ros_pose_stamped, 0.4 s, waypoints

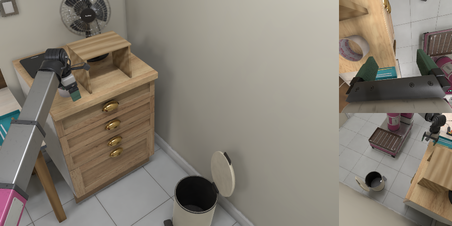R 577 673 973, 14 0 -99, 0 -100 0, 94. Camera 237 -383 1771, 50 56 -66, 77 -63 4
pose: {position: {x: 0.5770, y: 0.6730, z: 0.9727}, orientation: {x: 0.997, y: -0.002, z: 0.072, w: 0.002}}
gripper: {position: 0.0940}

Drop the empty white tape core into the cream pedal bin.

pose: {position: {x: 0.5860, y: 0.8076, z: 0.9881}, orientation: {x: 0.996, y: -0.001, z: 0.085, w: 0.000}}
